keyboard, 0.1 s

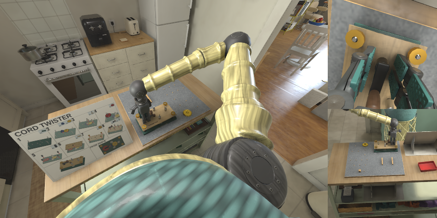R -119 605 441, 1 100 0, -50 0 87, 36. Base. Head -36 50. Camera 1595, 0 76 65, 100 0 0

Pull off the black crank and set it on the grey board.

> d1 f1 w1 x36
